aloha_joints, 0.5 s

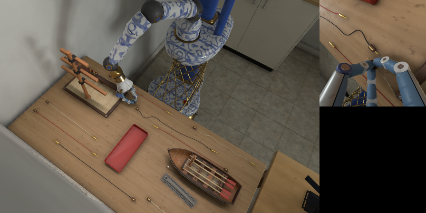R joints 11 58 -12 86 53 60 39, 567 -29 38, 5 57 -82, -6 -82 -57, 5, tips 0 -7 144, 12 3 145, -12 4 145. Torso joints 589. Base. Camera 1043 386 1152, -42 -22 -88, -55 83 6
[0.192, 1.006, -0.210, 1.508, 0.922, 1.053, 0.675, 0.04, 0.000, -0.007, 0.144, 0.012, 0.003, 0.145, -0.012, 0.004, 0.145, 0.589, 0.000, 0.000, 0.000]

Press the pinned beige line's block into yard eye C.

[0.189, 0.979, -0.216, 1.513, 0.909, 1.072, 0.693, 0.00, 0.000, -0.002, 0.142, -0.010, -0.003, 0.133, 0.008, -0.002, 0.134, 0.589, 0.000, 0.000, 0.000]
